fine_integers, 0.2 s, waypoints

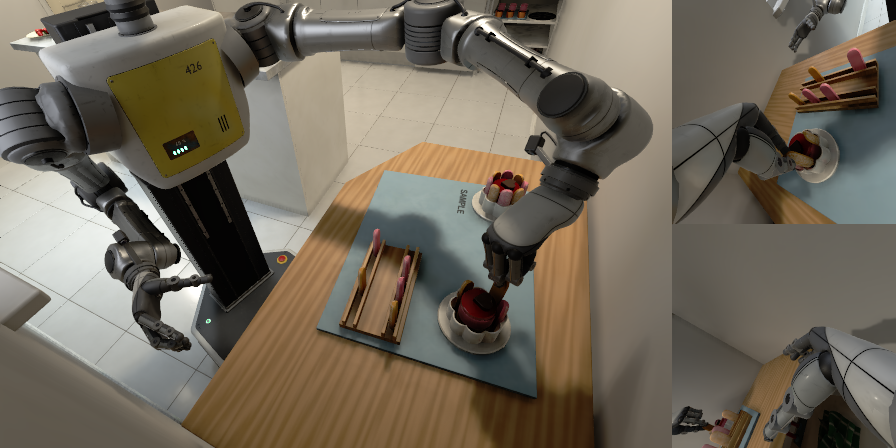R 357 -225 906, 81 59 4, 59 -81 -6, 104, tips 9 -10 133, 25 112 135, 7 113 135, -11 113 131. L 759 121 973, 19 -9 -98, 38 93 -1, 0, tips 17 -39 135, 17 -62 136, 7 -47 74, -11 -45 66. Base. Camera 796 -245 1420, -52 46 -72, 73 67 -9
35735,-22524,90574,-18233,-5325,-18543,10370,876,-998,13307,2489,11225,13492,652,11268,13534,-1138,11308,13135,75889,12114,97342,5611,28791,-708,0,1661,-3945,13524,1709,-6151,13618,699,-4688,7386,-1063,-4450,6590,0,0,0

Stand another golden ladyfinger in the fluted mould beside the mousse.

35757,-22499,90573,-18234,-5327,-18542,10370,876,-993,13308,2491,11222,13493,655,11266,13535,-1140,11305,13136,75873,12041,96229,5656,28694,-164,0,1673,-4583,13362,1809,-5466,13415,693,-4680,7365,-1061,-4452,6582,-1,1,3
